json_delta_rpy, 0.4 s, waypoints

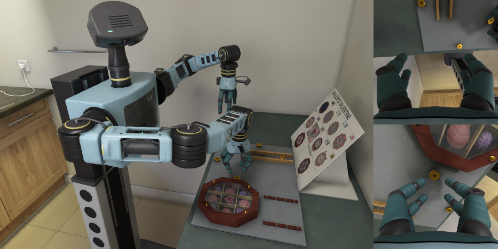R 404 153 65, -5 8 -100, -91 -42 1, 35, tips 18 -26 131, 19 25 131, -19 26 131, -19 -25 131. L 321 361 223, 0 0 -100, 0 -100 0, 106, tips 19 61 131, 19 -61 131, -19 -61 131, -19 61 131. Base. Camera 544 -682 662, -33 83 -44, 94 35 -4

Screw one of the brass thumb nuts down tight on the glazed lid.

{"right": {"position": {"x": -0.1, "y": 6.0, "z": -13.7}, "rotation": {"roll": -0.2, "pitch": -0.6, "yaw": 0.2}, "index": {"index_x": 0.0, "index_y": 0.4, "index_z": 0.1}, "middle": {"middle_x": 0.0, "middle_y": 0.1, "middle_z": 0.2}, "ring": {"ring_x": 0.0, "ring_y": -0.3, "ring_z": 0.1}}, "left": {"position": {"x": 0.2, "y": 0.0, "z": 0.0}, "rotation": {"roll": -0.1, "pitch": 0.0, "yaw": 0.1}, "thumb": {"thumb_x": 0.1, "thumb_y": -0.1, "thumb_z": 0.0}, "index": {"index_x": 0.0, "index_y": -0.1, "index_z": 0.0}, "middle": {"middle_x": 0.0, "middle_y": -0.2, "middle_z": 0.0}, "ring": {"ring_x": 0.0, "ring_y": -0.4, "ring_z": -0.2}}, "base": {"forward": -0.1, "left": -0.2, "turn_left": 0.0}}
